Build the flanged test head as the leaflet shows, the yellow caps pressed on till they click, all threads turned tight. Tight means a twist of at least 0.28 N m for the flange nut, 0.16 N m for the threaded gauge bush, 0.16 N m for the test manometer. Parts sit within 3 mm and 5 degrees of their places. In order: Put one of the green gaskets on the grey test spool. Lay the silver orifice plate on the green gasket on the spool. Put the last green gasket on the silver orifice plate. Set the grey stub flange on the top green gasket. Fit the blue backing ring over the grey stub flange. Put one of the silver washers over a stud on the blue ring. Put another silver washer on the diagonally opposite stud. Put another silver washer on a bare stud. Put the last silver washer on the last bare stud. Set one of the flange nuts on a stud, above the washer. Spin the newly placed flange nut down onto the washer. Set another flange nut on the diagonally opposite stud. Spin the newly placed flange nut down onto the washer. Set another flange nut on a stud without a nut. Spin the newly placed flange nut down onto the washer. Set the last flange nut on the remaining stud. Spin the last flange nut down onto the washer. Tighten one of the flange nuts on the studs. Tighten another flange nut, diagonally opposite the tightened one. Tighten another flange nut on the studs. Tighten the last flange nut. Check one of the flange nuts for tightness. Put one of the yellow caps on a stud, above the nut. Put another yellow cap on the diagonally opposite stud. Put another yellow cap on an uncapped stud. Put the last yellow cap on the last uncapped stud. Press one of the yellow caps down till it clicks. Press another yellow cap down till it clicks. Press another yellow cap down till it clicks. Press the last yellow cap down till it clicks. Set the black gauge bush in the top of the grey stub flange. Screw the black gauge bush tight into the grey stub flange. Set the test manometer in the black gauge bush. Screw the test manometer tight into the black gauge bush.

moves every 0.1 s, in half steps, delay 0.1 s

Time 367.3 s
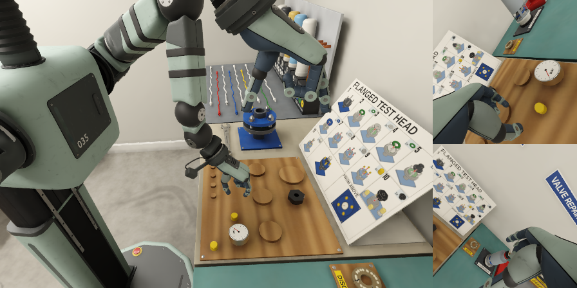C536 R519536320499600500599501488061t513489603i513589604m505537562r491534556e443487282 L504627360500600500404500528021t513484604i513437605m506463562r492466556e481514387

L489506485
hold
hold
L499500502
hold
L501512498
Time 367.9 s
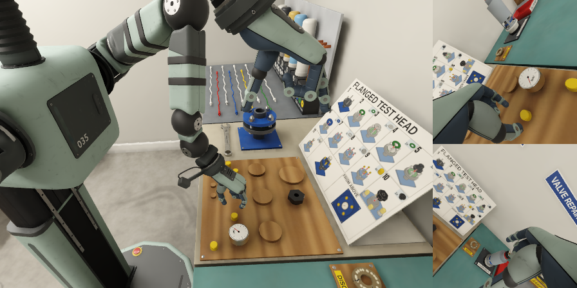C536 R519536320499600500599501488061t513489603i513589604m505537562r491534556e443487282 L503628357500600501405500532021t513484604i513437605m506463562r492466556e482515387

L502528494
L503536493e519540501
L502534494e526544517
L501532498498500499500e521538517
L499530502
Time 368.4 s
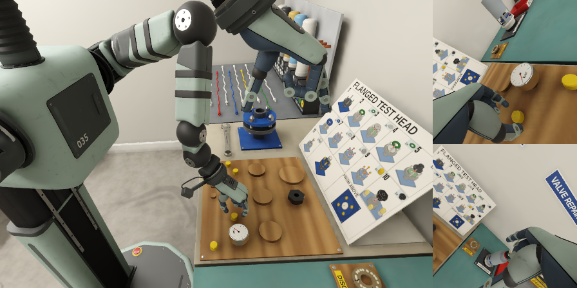C536 R519536320499600500599501488061t513489603i513589604m505537562r491534556e443487282 L504637356500600500405500532021t513484604i513437605m506463562r492466556e487525388

L499520502
hold
hold
L497498501
Lt499496500i500504500
hold
